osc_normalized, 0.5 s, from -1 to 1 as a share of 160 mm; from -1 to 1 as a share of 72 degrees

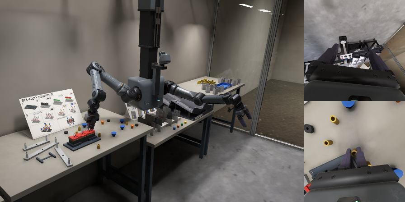R 35 -599 907, -28 3 -96, 15 99 -1, 18. L 807 307 978, 43 37 -83, -9 93 36, 94. Base. Camera 1464 -1425 1658, -67 68 -31, 70 71 5

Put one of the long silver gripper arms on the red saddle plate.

[0.054, 0.287, -0.168, 0.002, 0.003, -0.181, 1.00, 0.000, 0.000, 0.000, 0.000, 0.000, 0.000, -1.00, 0.000, 0.000, 0.000]
